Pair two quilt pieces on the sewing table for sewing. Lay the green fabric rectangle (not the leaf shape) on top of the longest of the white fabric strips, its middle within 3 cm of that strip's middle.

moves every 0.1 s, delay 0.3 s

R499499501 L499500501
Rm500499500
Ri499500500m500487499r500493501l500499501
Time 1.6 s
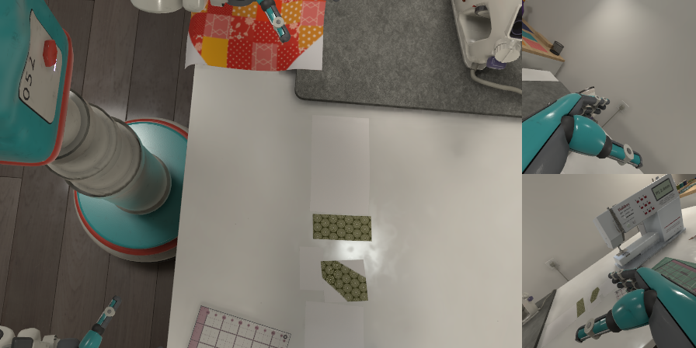C580 R465666233574517565564513424063t510492581i514569582m503570583r492570580l481569568e430611211 L514629313570494429429493430063t510508581i514431582m503430583r492430580l481431568e456659363

Ri497500500m500471490r500472496l501484505
Ri496500500m501464475r501461481l504464497
Rm502474472r502467465l505460479
Rm501488480r501484469l503475470
Rr501497482l501493476
Rm500499495l500501490
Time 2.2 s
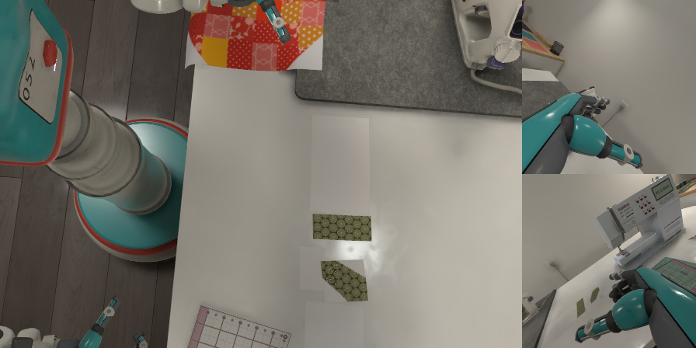C580 R465666233574517565564513424048t510492581i510569582m504532561r493530562l485533565e430611211 L514629313570494429429493430063t510508581i514431582m503430583r492430580l481431568e456659363

Rt500501500i500499500m500500496l500501495
R503500502498499500500t500514501i500488501
R510501505495496502500t500514501i500488501m500500499
R520503508491493503500t500513500i500490500
R528504510487490505500t500509500i500491500
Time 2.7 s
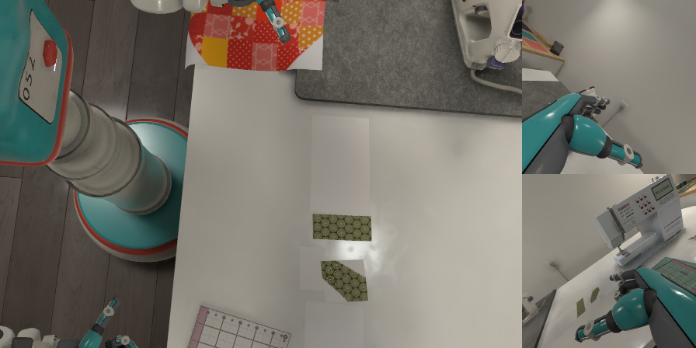C580 R466666233574517565564512424041t510496582i510565583m504529549r494527544l486526540e430611211 L514629313570494429429493430063t510508581i514431582m503430583r492430580l481431568e456659363

R532505511485489506500t500502500i500495500
R534506512485489506500t501520496i502478495m500500499r500500499l500500499
R534506513485488505500t500501500i500497500m501500500r499500500l501500500
R533506513485488506500t500503499i500496499m500500501
R531507512485489506500t499494501i499508501m500500501r500500501l500500501
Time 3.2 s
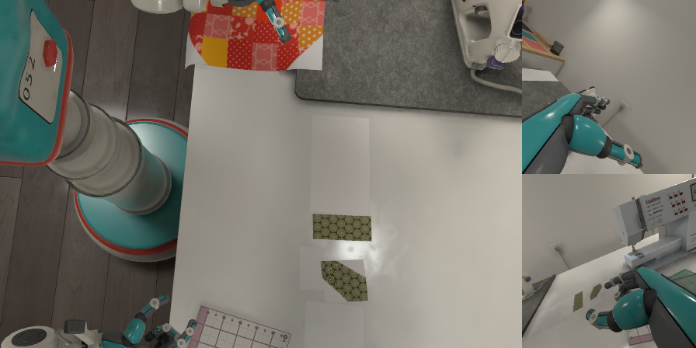C580 R480669238560538571576503435015t510513582i510547583m504529549r494527543l486526539e431610211 L515629313570494429429493430063t510508581i514431582m503430583r492430580l481431568e456659363

R530508510485490506500
R526507510488491505500
R518504510492492503500t500499500
R512503508494494502500
R510503506494495502500
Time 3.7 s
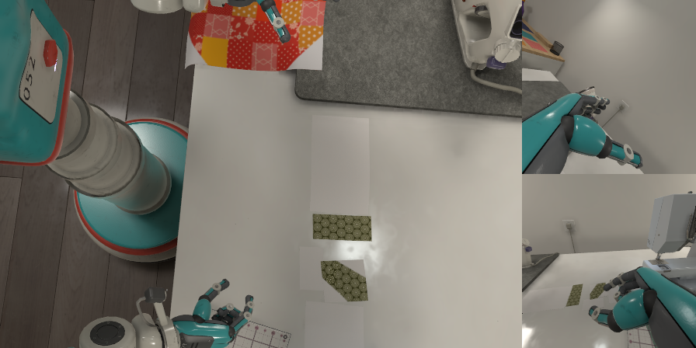C580 R497674243542561567587496450016t510513582i510549582m504529549r493527544l486526539e428622211 L514629313570494429429493430063t510508581i514431582m503430583r492430580l481431568e456659363

R510503507494495502500
R511503507494495502500
R511504507494495502500
R511504505494496502500
R510504505494496502500
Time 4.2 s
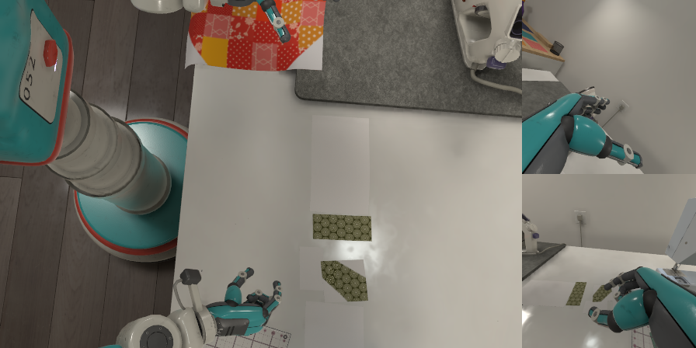C580 R503676247532569565591495460016t510513582i510549582m504529549r493527544l486526539e434626212 L514629313570494429429493430063t510508581i514431582m503430583r492430580l481431568e456659363

R510504504494496502500
R510504505494496502500
R514506508492494503500
R521511511489491504500
R527515513485489505500
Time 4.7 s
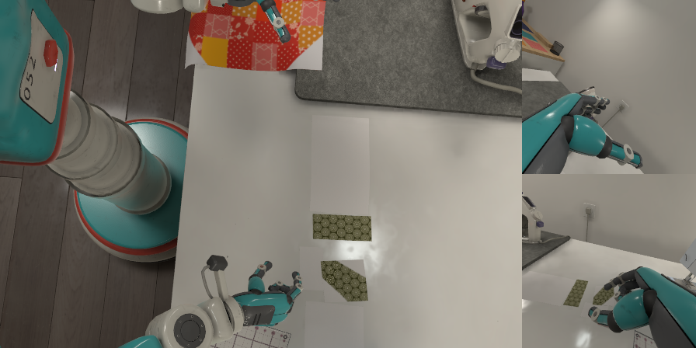C580 R509678249525576560594495467016t510513582i510549582m504529549r493527544l486526539e445623214 L515629313570494429429493430063t510508581i514431582m503430583r492430580l481431568e456659363

R527518514484489506500
R523519514485489505500
R517520513487490504500 L498499501
R511520511489492504500
R505516509491494503500
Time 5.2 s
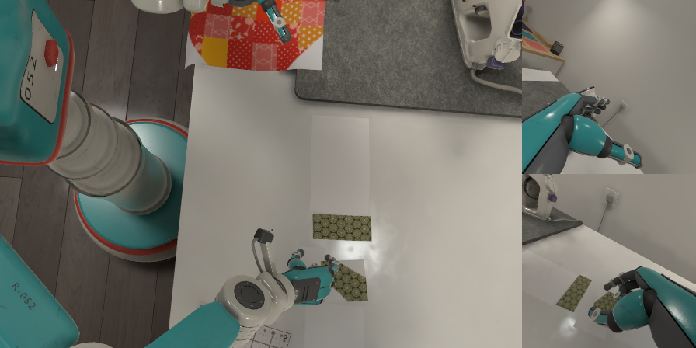C580 R522687255508590543599498486016t510513582i510549582m504529549r493527544l486526539e467618226 L515629313570494429429493430063t510508581i514431582m503430583r492430580l481431568e456659363

R502511506494496502500
hold
hold
hold
hold
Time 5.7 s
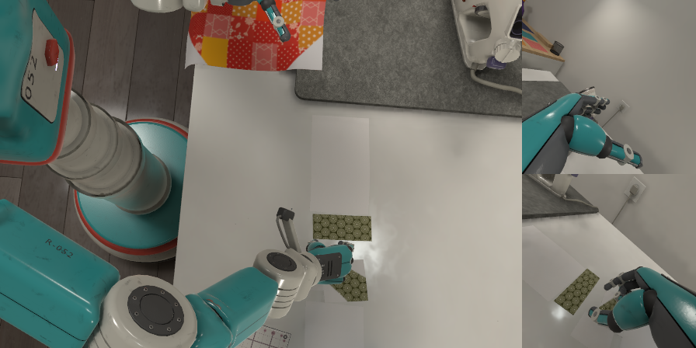C580 R525695258500595531600501496016t510513582i510549582m504529549r493527544l486526539e475621236 L515629313570494429429493430063t510508581i514431582m503430583r492430580l481431568e456659363

hold
R497498501
hold
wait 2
R498506507
R497514514
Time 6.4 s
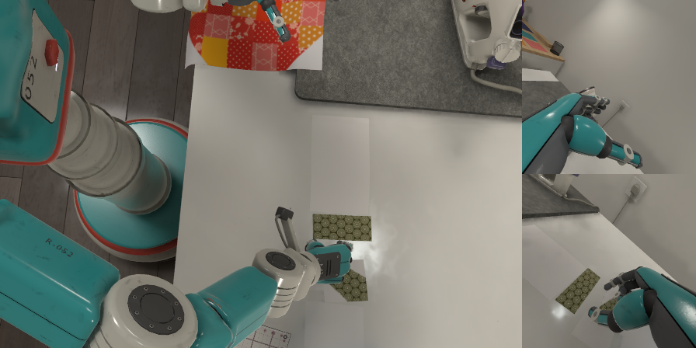C580 R525695258500595531600501496016t510513582i510549582m504529549r493527544l486526539e475621236 L514629313570494429429493430063t510508581i514431582m503430583r492430580l481431568e456659363

R497521517
R497524517
R497522512
R497518507
R498513503
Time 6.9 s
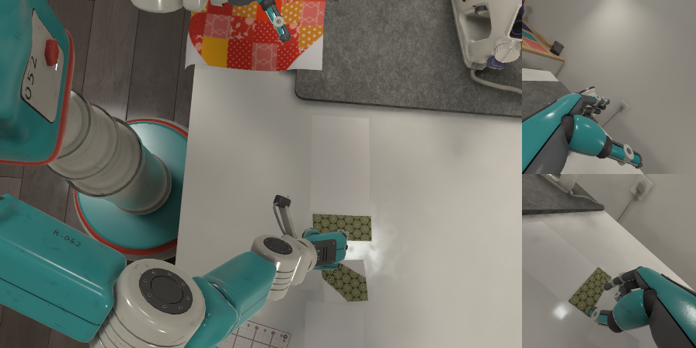C580 R524703264500595531600502496016t510513582i510549582m504529549r493527544l486526539e476628240 L515629313570494429429493430063t510508581i514431582m503430583r492430580l481431568e456659363

R499509502
R499504501
hold
hold
R498501500
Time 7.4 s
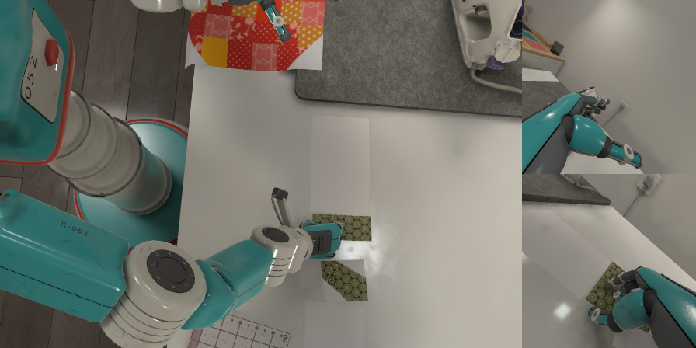C580 R524709266500595531600501496016t510513582i510549582m504529549r493527544l486526539e475635244 L514629313570494429429493430063t510508581i514431582m503430583r492430580l481431568e456659363

R498502500
Ri500501501
hold
hold
Rt500504500i500496500
Ri500495500
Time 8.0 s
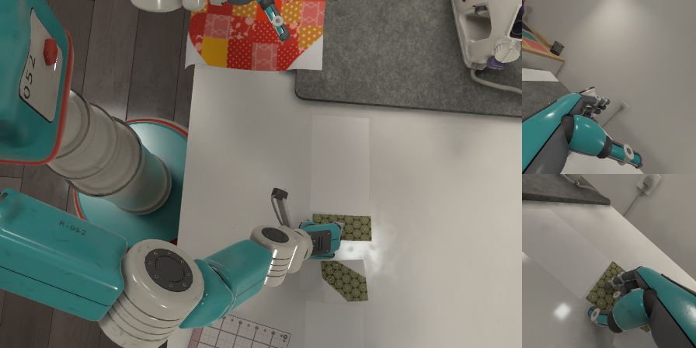C580 R524709266501595531600501495016t510512582i510548583m504529549r493527544l486526539e474635244 L514629313570494429429493430063t510508581i514431582m503430583r492430580l481431568e456659363

Rt500505500
Rt500504500i500495500
R497503501t500504500i500494500
Rt500504500
Rt500504499i500494498m500500499r500500499
Rt500508498i501489497m500500498r500500498l500500498
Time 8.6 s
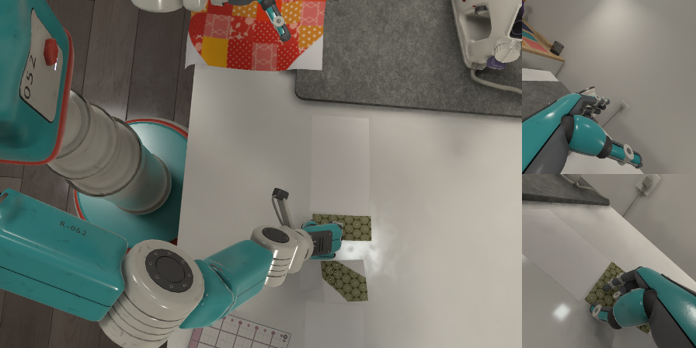C580 R524709266501595531600500495010t511518582i510546583m504529549r493527544l486526539e474635244 L514629313570494429429493430063t510508581i514431582m503430583r492430580l481431568e456659363

hold
Rm500500498r500500498
Rm500500498r500500498l501500498
R499500500i500499500m500500498
R498499500t499502500m500500498r500500498
